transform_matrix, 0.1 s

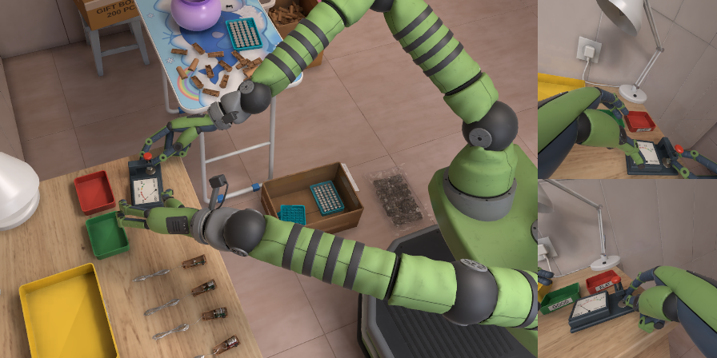R 772 -421 6, 56 45 -69, 73 -66 16, 0, tips 24 83 133, 23 107 144, 5 30 67. L 824 -312 83, 1 -79 -62, -100 4 -7, 77, tips 20 -18 147, 23 -110 144, 6 -110 144. Camera 900 289 1042, -26 -49 -83, -92 39 6
right matrix: 0.386 0.730 0.564 0.772 0.594 -0.664 0.454 -0.421 0.706 0.160 -0.690 0.006; gripper: 0.000; thumb: 0.024 0.083 0.133; index: 0.023 0.107 0.144; middle: 0.005 0.030 0.067
left matrix: -0.080 -0.997 0.012 0.824 -0.615 0.040 -0.788 -0.312 0.785 -0.070 -0.616 0.083; gripper: 0.077; thumb: 0.020 -0.018 0.147; index: 0.023 -0.110 0.144; middle: 0.006 -0.110 0.144

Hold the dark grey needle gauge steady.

right matrix: 0.386 0.730 0.564 0.769 0.594 -0.664 0.454 -0.419 0.706 0.160 -0.690 0.006; middle: 0.005 0.030 0.068
left matrix: -0.079 -0.997 0.012 0.824 -0.615 0.039 -0.788 -0.312 0.785 -0.070 -0.616 0.083; thumb: 0.020 -0.017 0.147
